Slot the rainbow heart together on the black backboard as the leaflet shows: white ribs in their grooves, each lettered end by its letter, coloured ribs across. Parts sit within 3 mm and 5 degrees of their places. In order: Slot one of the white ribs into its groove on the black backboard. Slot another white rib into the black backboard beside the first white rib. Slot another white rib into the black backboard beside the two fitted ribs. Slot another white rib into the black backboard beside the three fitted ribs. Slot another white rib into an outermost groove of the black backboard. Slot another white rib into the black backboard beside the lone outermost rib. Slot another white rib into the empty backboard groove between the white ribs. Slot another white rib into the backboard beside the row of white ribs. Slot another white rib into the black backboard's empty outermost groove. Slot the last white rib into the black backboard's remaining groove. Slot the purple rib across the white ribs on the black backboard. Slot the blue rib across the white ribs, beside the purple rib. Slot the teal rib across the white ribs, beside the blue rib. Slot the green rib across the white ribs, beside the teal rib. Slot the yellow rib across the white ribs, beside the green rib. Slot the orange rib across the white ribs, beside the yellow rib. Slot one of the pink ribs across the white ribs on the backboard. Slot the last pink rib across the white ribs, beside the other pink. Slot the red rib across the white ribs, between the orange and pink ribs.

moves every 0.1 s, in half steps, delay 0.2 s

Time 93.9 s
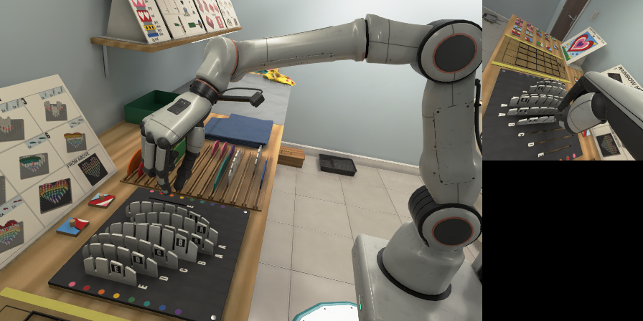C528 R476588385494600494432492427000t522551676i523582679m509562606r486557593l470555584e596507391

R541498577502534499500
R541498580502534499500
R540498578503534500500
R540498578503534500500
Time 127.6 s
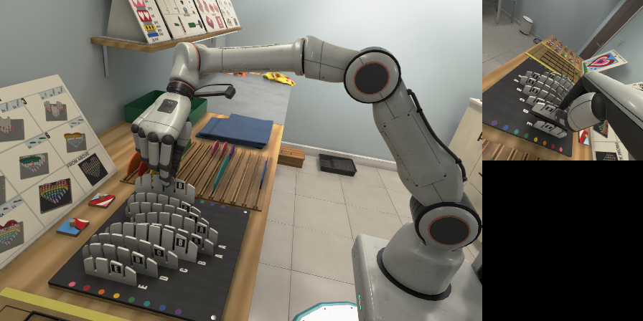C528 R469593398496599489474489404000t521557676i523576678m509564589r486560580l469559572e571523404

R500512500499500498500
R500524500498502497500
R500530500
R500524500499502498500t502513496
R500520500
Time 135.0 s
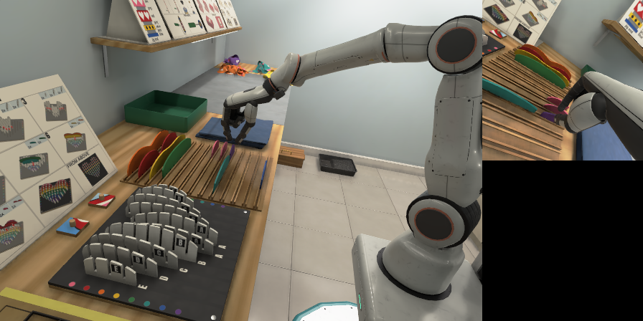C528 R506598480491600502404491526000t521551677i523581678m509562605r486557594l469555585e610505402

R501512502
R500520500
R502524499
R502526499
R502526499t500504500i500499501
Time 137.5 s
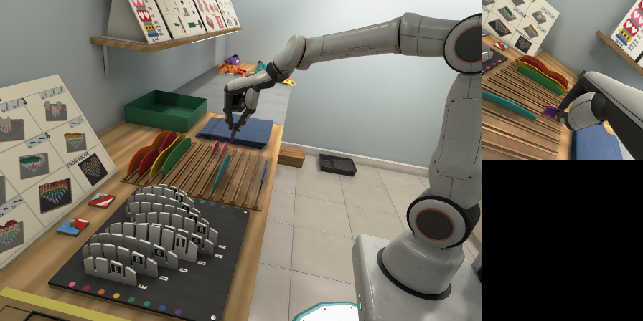C528 R505585475490600502404490526000t521557676i523577678m509563590r486559581l469559573e615503395

R491496396
R492498398
R492498395
R492498395
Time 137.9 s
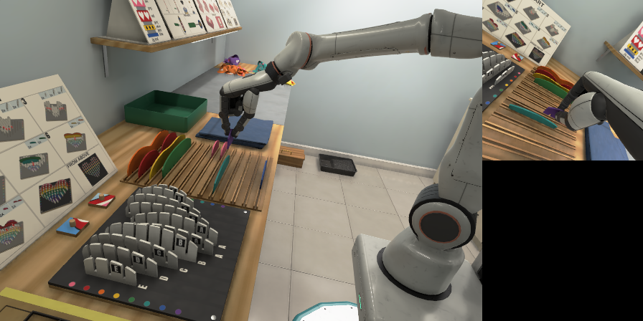C528 R503581450491600503404490526000t521557676i523577678m509564589r486561580l469559572e624501385

R492500395
R492500398
R492498398
R491498396
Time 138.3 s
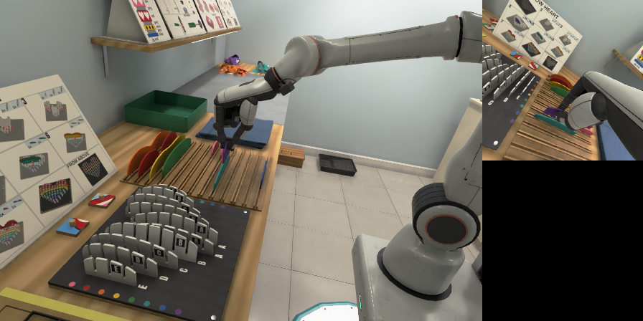C528 R501581427490599503404490526000t521557676i523577678m509564589r486561580l469559572e633502380

R490498399
R491500396
R491500396
R492502398499500498500
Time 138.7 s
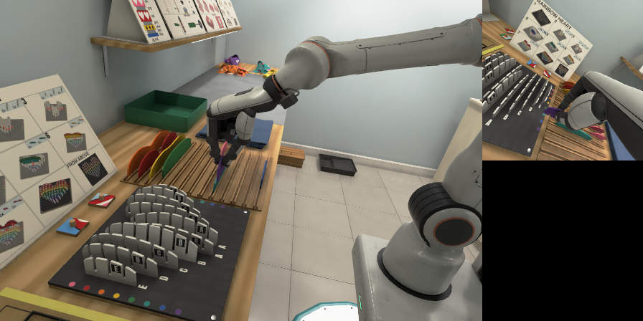C528 R499581404490600503404490526000t521557676i523577678m509564589r486561580l469559572e638502381

R490506399
R492514400
R493520412498498501500
R495526441
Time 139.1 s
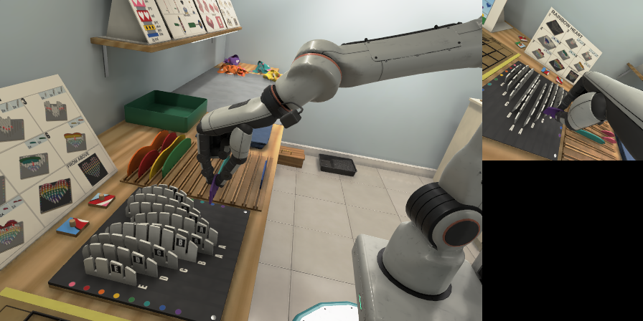C528 R497582382491600503404491526000t521557676i523577678m509564589r486561580l469559572e637502384

R500530470
R501520492
hold
R501498502
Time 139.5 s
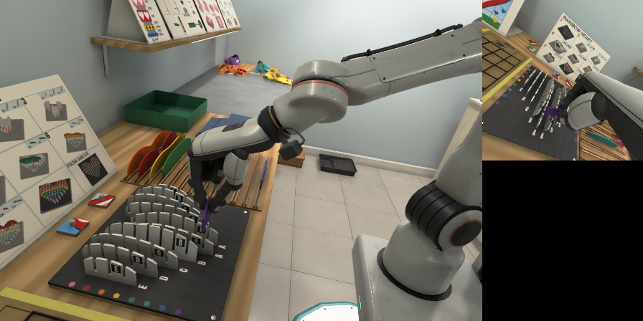C528 R496587368491600503404490526000t521557676i523577678m509564589r486561580l469559572e633502385

hold
hold
hold
R502500503
R501500504
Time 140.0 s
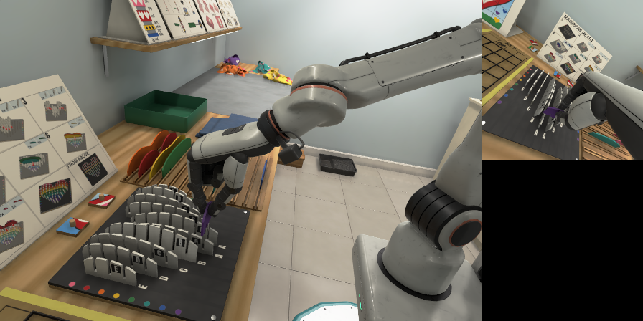C528 R496588367491600502404490525000t521557676i523577678m509564589r486561580l469559572e632502385

hold
hold
hold
R503506500498502501500
R504512499
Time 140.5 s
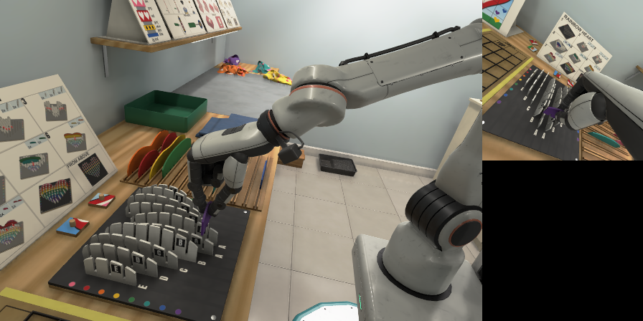C528 R496588368491600502404490525000t521557676i523577678m509564589r486561580l469559572e632502385

R503514498500502503500
R502512499
R503516500
R503522500
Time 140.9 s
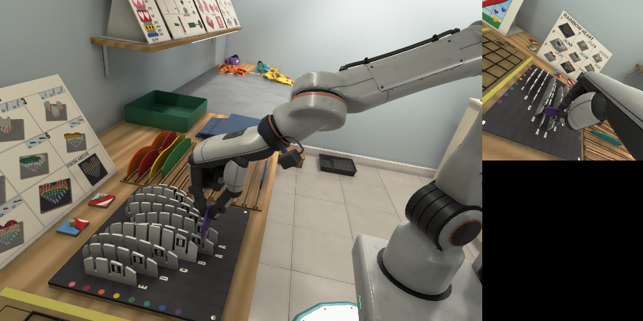C528 R496590367490599502404489527000t521557676i523577678m509564589r486561580l469559572e632502385

R501524502
R501526502
R501528502
R501528502
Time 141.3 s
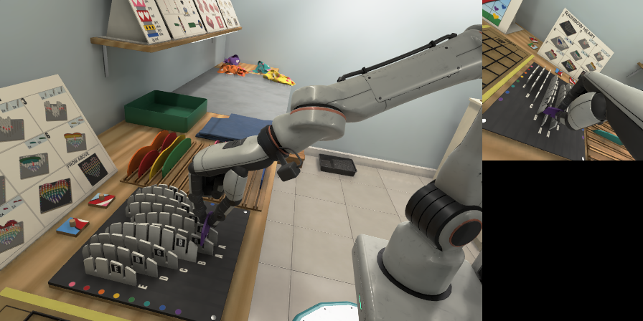C528 R496594367489599502404489527000t521557676i523577678m509564589r486561580l469559572e631502384

R501522502
R501516502
R502516503
R502518503
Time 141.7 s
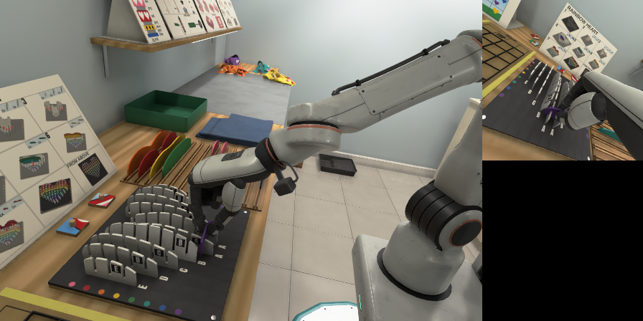C528 R496601367489599502404489527000t521557676i523577678m509564589r486561580l469559572e629501384

hold
R501502502
hold
hold
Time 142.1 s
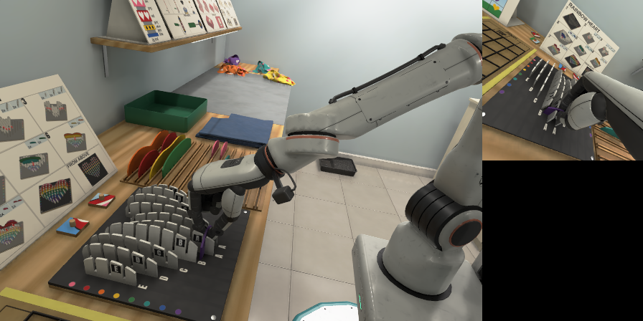C528 R496604367489599502404489527000t521558676i523577678m509564589r486561580l469559572e628501384

R501500502t501507498i501493498
R501498502t499500500i500499500
Rt500499500i500501500
R501498502t500498500i500501500
R501496502i500502500
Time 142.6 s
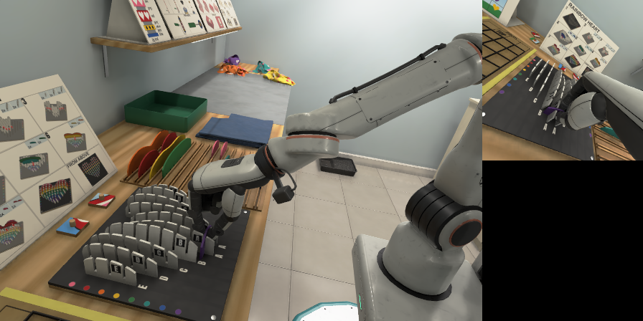C528 R496604368489599502404489527000t521557676i523578679m509564589r486561580l469559572e628501384

R501492502t500498500i499503500
R501486502i499503499
R500484500t501498500m500499502r500499502l500499502
R500490500t501498500i500501500m500500503r500498506
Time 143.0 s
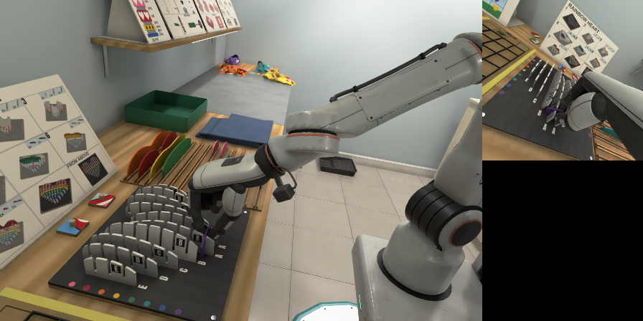C528 R496603368489599502404489527000t521554677i523580678m509564589r486561580l469559572e628501384

Rm500498510r500498505l501497507
Rm500499506r500498509l501498504
Rm499499510l501497505
R501494502m499500508r500499507l501498504
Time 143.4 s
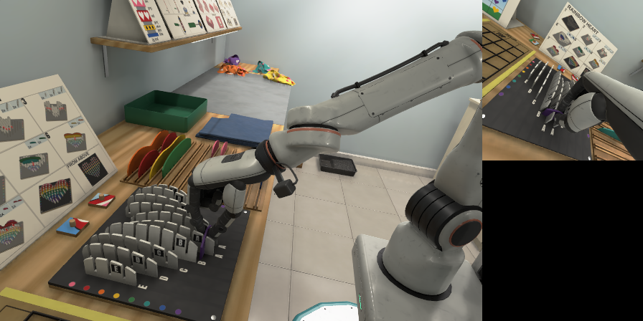C528 R496602367489599502404489527000t521552677i523582678m509562596r486559585l469557577e629501384

R501470502r500500503
R505446506m500500503r500500502l501500503
R516440533
R529450564l500501502
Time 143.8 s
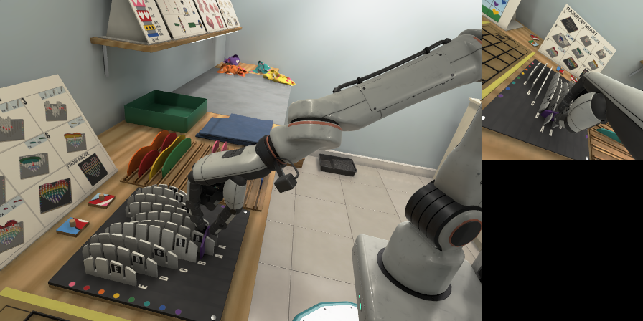C528 R496597368489599502404489527000t522552677i523581678m509562605r486557593l470554582e630501384

R537466585
R541482592
R543494598500500497500
R543496598
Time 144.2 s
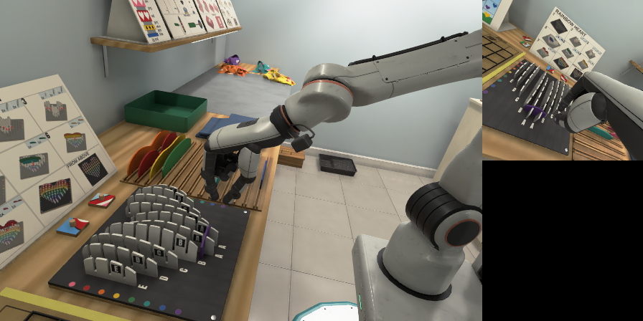C528 R502588382489599502404489527000t522552677i523581678m509562605r486557594l470555584e641503385

R543498598
R543500598502500499500
R544502600
R543500598
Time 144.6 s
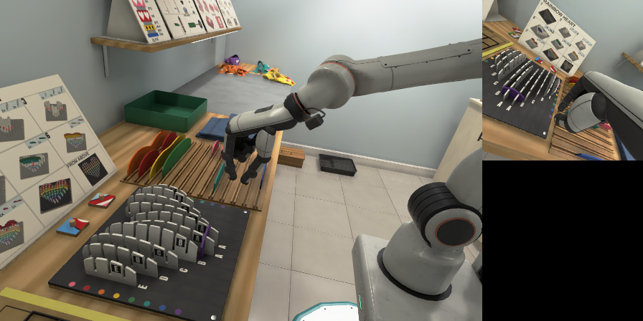C528 R512588403489599501404489527000t522552677i523581678m509562605r486557594l470555584e650505379

R544500597
R544500597
R543504598
R542508597502498496500
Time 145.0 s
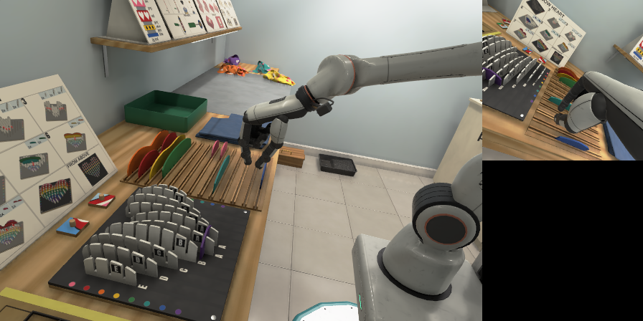C528 R521588425489599501404489527000t522552677i523581678m509562605r486557594l470555584e649505371

R539518594
R535528582
R525538552
R511538521
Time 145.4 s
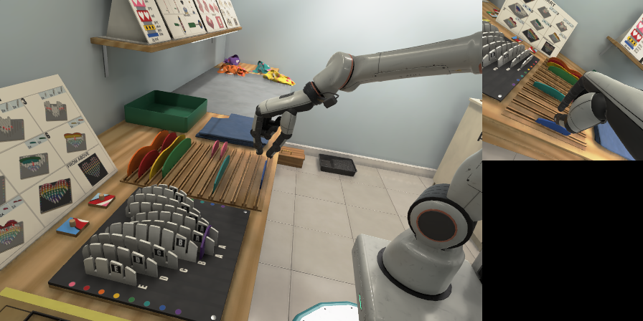C528 R530590445490599501404490525000t522552677i523581678m509562605r486557594l470555584e640504369

R502524503
hold
hold
hold
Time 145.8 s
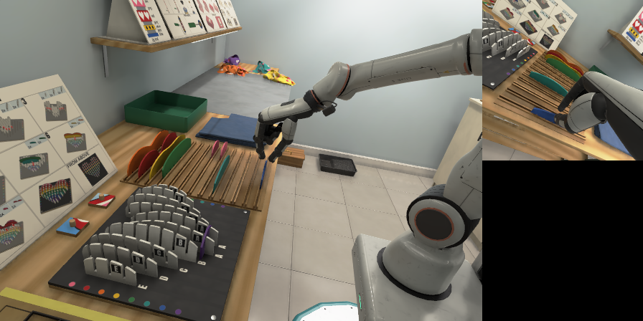C528 R532596450491600502404491526000t522552677i523581678m509562605r486557594l470555584e635503372

R500500500
hold
R499500498
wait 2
R500500500
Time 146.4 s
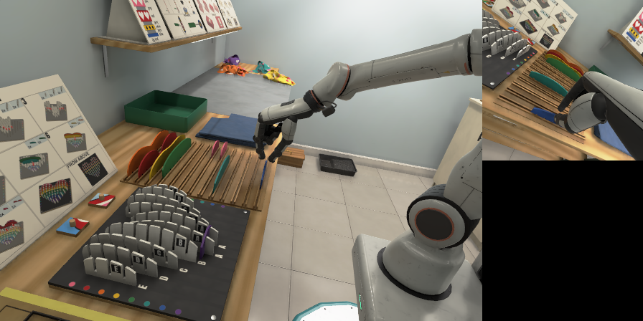C528 R532597450491600502404491526000t522552677i523581678m509562605r486557594l470555584e636503372

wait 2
R502504499
R500512497
R499520498
R500526500
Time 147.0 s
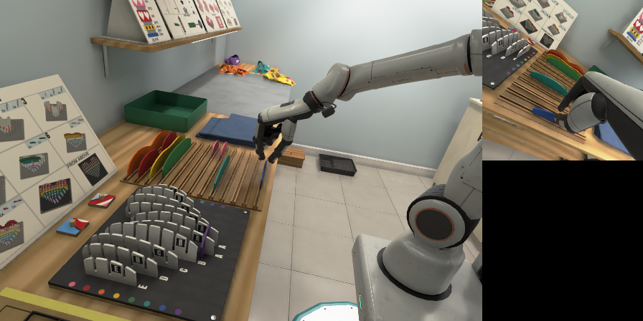C528 R532597450491600502404491526000t522552677i523581678m509562605r486557594l470555584e636503372

R500528500
R502526499t500503500i500497500
R500516500t500505500i501495500
R500506500
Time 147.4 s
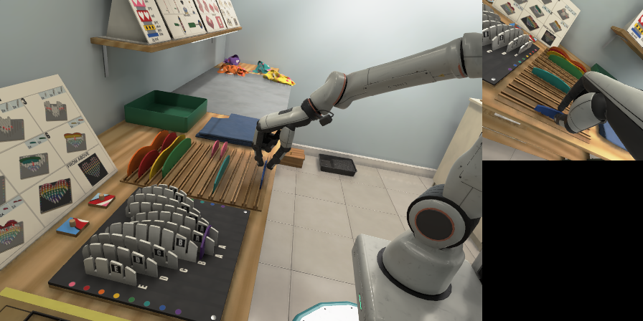C528 R532603450491600502404491526000t522552677i523581678m509562605r486557594l470555584e634502374

Rt500505500i501495500
Rt500503499i500496499
Rt501508497i501491496m500500497r500500497l500501498
Rt501513495i502486494m500500495r500500496l501501496
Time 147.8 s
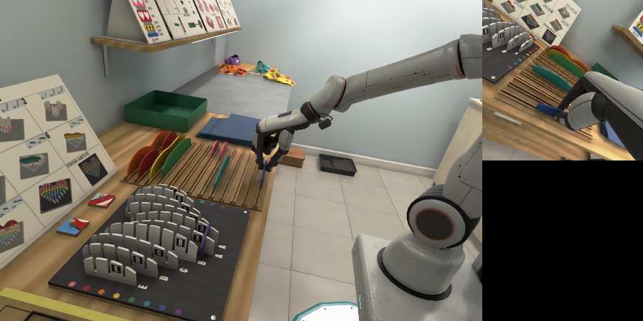C528 R532605450491600502404491526000t522556677i523578679m509562605r486557594l470555584e633502375

Rt501514495i502486495r500500496
Rm500500495r500500496l501501496
Rm500500496r500500496l501501497
Rm500500496r500500496l500501497
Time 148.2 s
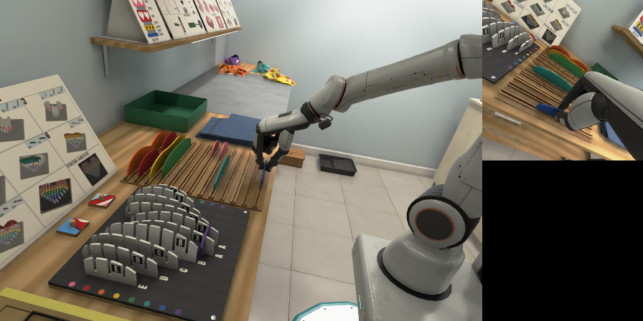C528 R532605450491600502404491526000t521557676i523577678m509562600r486557589l470556581e633502375

R501496502m500500496r500501496l500501497
R501474502t502514495m500500496r499501496l500501497
R500444500m500500496r499501496l500501497
R500416500m500500496r499501497l500501497
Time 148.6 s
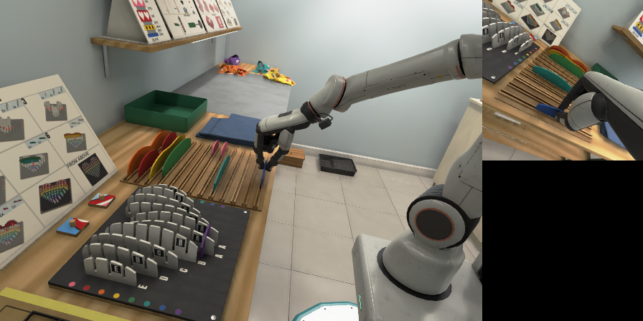C528 R532605450491600502404491526000t521557676i523576678m509562596r486558585l470558577e633502375

R498406494
R484418469m500501497r500502498l500501498
R468440439
R456462420
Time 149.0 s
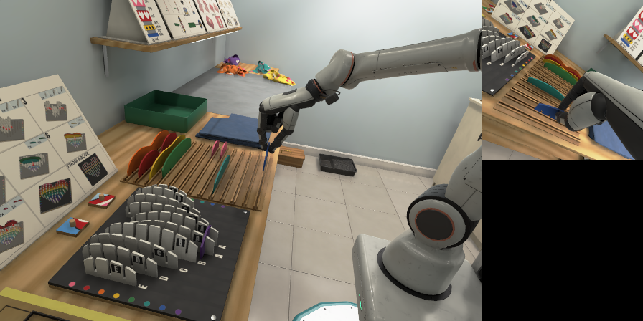C528 R531586449490600503404490526000t521557676i523576678m509562591r486559581l469559573e638503370

R452480411
R452492408
R451496407498500501500
R452498408
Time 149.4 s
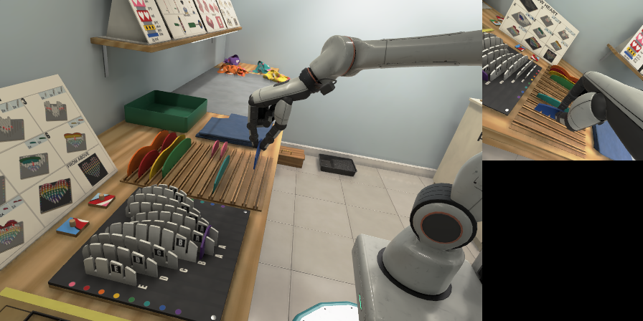C528 R522579431491600503404491526000t521557676i523576678m509563589r486560580l469560572e645505369

R452498408
R452498408
R451500407
R452502408
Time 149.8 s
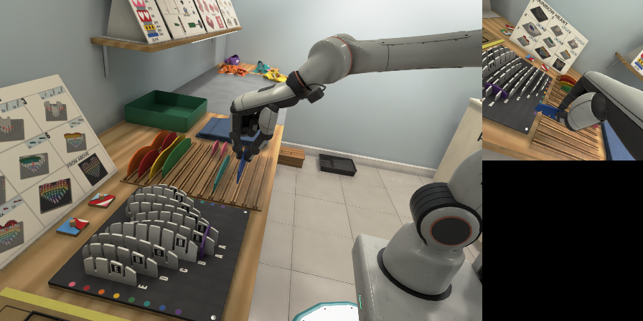C528 R512579413492600503404491526000t521557676i523576678m509563589r486560580l469560572e648505376

R451500409
R452502408
R452506408
R453512413
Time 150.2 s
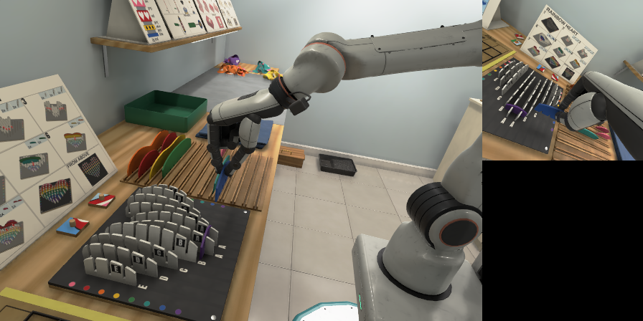C528 R500579390491600503404491526000t521557676i523576678m509563589r486560580l469560572e642503382

R459518420
R472524444
R484526469
R495518491
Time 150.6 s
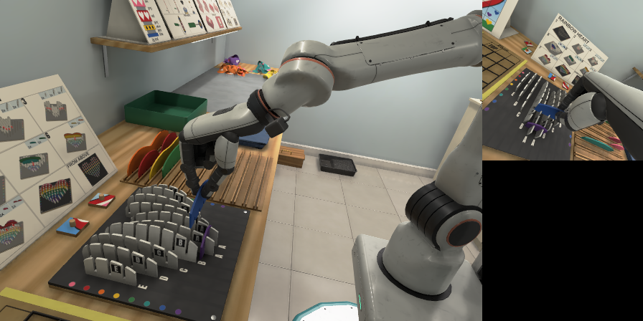C528 R490582371492600502404491526000t521557676i523576678m509563589r486560580l469560572e630501384

hold
hold
R501498502
hold
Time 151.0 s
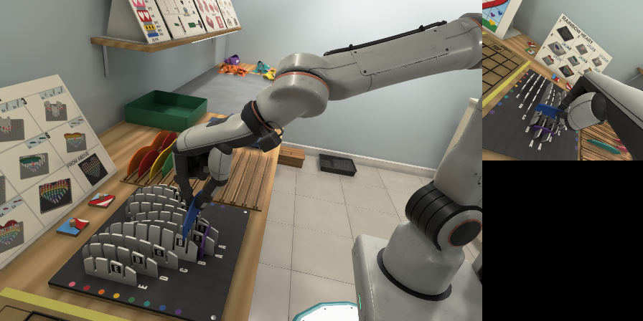C528 R489585368491600502404491526000t521557676i523576678m509563589r486560580l469560572e627501383

hold
hold
R502498503
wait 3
R503504500
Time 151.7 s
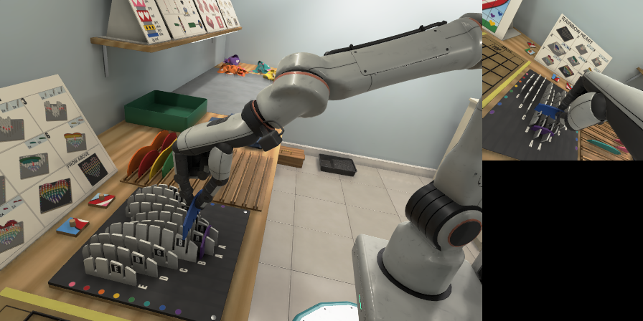C528 R489585369491600501404491526000t521557676i523576678m509563589r486560580l469560572e627501383

R503510500
R502512503
R502512503
R501514502500500503500
R501520502501500502500
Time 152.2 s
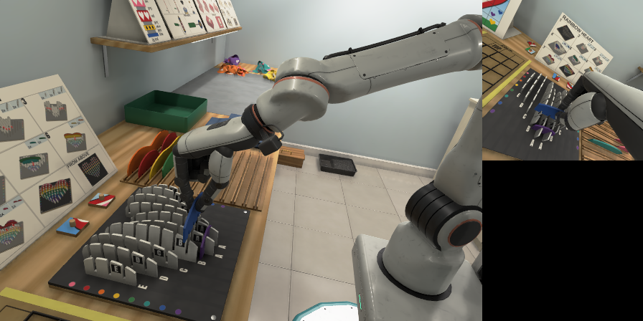C528 R489587369491600501404491526000t521557676i523576678m509563589r486560580l469560572e627501383

R502526499504502499500
R499530496507502500500
R500532493510500500500
R501530494512498499500
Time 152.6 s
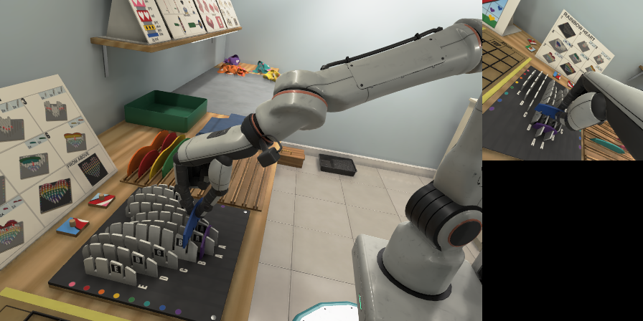C528 R489591369490600502404490526000t521557676i523576678m509563589r486560580l469560572e625501383

R502524496
R501512502
R501504502
R500502500497502500500
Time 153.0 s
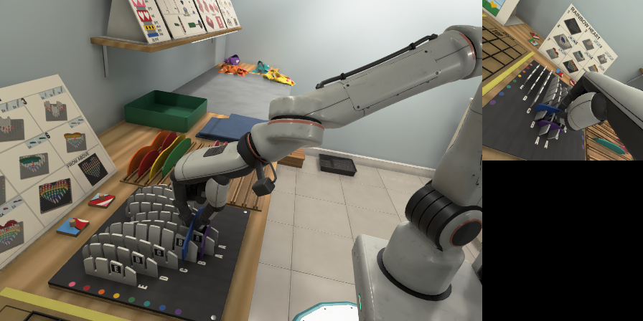C528 R489599368492599509404490525000t521557676i523576678m509563589r486560580l469560572e621502382

R501504504490502493500
R499508511483500488500
R496510511485500484500
R496508505490500480500
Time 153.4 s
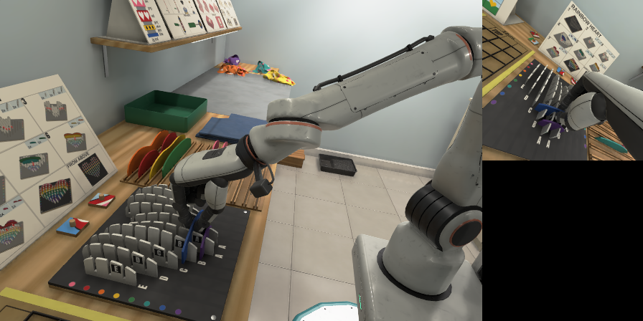C528 R489600368494600506404492526000t521557676i523576678m509563589r486560580l469560572e620502382

R497506502495500476500
R497508502496500478500
R498506501497500487500
hold
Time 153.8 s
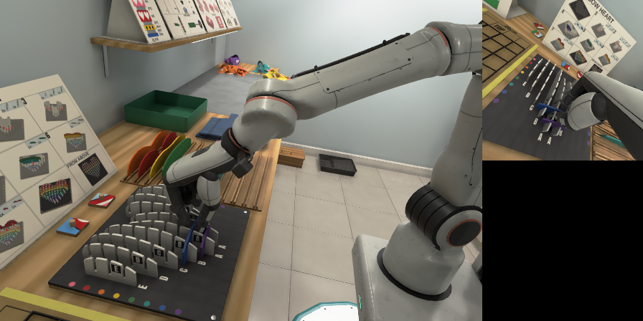C528 R489602369508600498404509526000t521557676i523576678m509563589r486560580l469560572e613502381

hold
R503498500t502511496i502490496r500501499
Rt501504499i501496499r500501500
Rt500499500i500501500r500499500
R501496502t500499500r500499500
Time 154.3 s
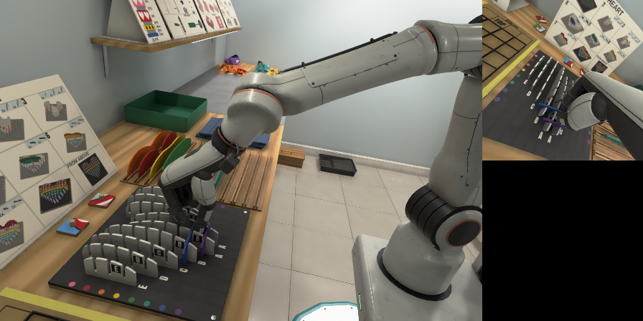C528 R488603369514599497404514526000t522556676i523576678m509563589r486560580l469560572e610503381

R501494502t500498500i500502500
R501490502t500498500i499502500
R501486502i499503500
R501484502
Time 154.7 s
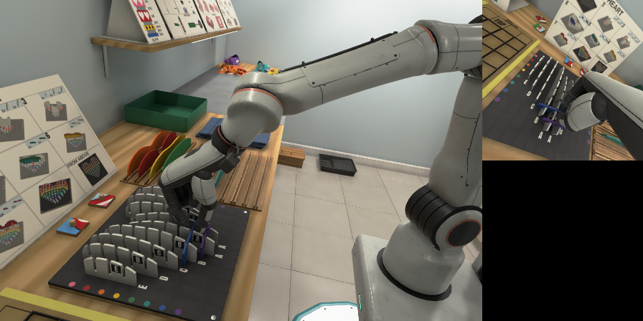C528 R488602369514599497405514526000t521554677i523578678m509563589r486560580l469560572e610503381

Rm500499506r500498503l501498505
R503496500i500502500r500498509l500498504
Rt500499500m500497507r500499507l501497508
Rm500499508r500499504l500499505
